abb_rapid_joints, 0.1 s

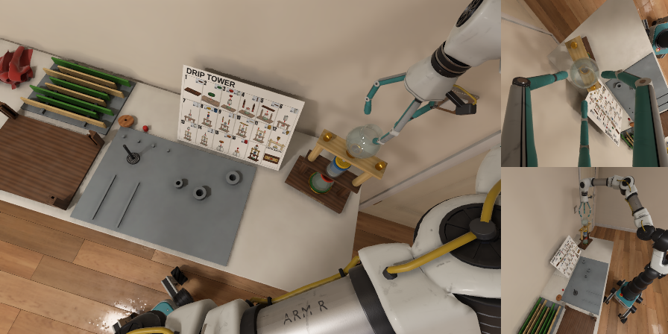R joints 35 133 -79 57 -42 83 53, 32 -848 462, 1 0 -100, 61 79 0, 77, tips 0 -45 199, 39 23 200, -38 22 199. Torso joints 448. Base. Camera 44 -344 1001, 20 -33 -92, -69 -72 10
MoveAbsJ [35.1,132.5,-79.5,57.3,-42.2,82.8,53.3], vmax, fine, tool0;
g_MoveTo 76.7;
Set_thumb [0.0,-44.8,199.5];
Set_index [39.0,22.8,199.8];
Set_middle [-38.4,21.9,199.2];
Set_torso [448.0];
Set_base [0.0,0.0,0.0];

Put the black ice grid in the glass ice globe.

MoveAbsJ [35.1,132.6,-79.5,57.5,-42.2,82.8,53.4], vmax, fine, tool0;
g_MoveTo 76.8;
Set_thumb [0.0,-44.5,199.0];
Set_index [38.5,22.5,199.4];
Set_middle [-37.9,21.5,199.3];
Set_base [-9.2,2.0,2.6];
